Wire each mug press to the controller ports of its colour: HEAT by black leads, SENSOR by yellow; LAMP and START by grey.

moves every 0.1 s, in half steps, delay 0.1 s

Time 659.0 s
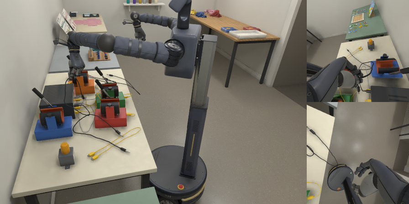C532 R476645711507574433533562571028t515525624i524568626m506568625r490540566l478539560e544605734 L387648559467594499437478575000t515461626i524448626m507448626r490457556l478458551e447588531

hold
hold
hold
hold
hold
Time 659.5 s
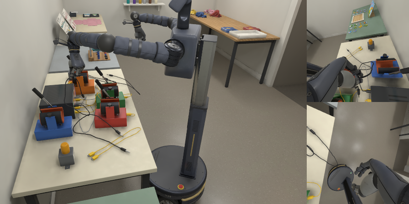C532 R476645711507574433533562571028t515525624i524568626m506568625r490540566l478539560e544605734 L387648559467594499437478575000t515461626i524448626m507448626r490457556l478458551e447588531

hold
hold
L500496520501504502500
L500492539503510507500
L500490555507514510500
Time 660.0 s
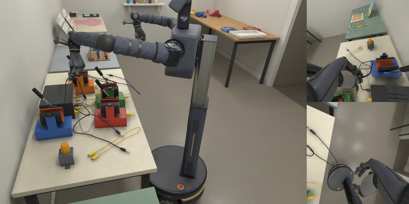C532 R476645711507574433533562571028t515525624i524568626m506568625r490540566l478539560e544605734 L387647562466594501439477576000t515461626i524448626m507448626r490457556l478458551e447587532

L500490561508514509500
L499490564508514509500
L500490561508516509500
L503492562508516509500
L507492560510514509500
